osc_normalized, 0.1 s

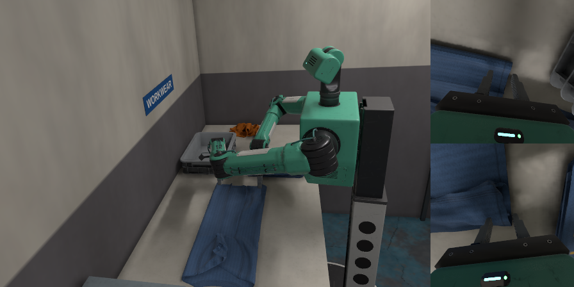R 377 -169 39, -2 7 -100, 12 -99 -8, 44. L 589 -154 43, -1 7 -100, 12 -99 -7, 39. Base. Camera 36 1332 1016, 32 -85 -43, -95 -31 -9

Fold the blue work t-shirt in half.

[-0.001, 0.003, -0.029, 0.000, 0.000, 0.000, 0.20, 0.001, -0.007, -0.042, 0.000, 0.000, 0.000, 0.28, 0.000, 0.000, 0.000]
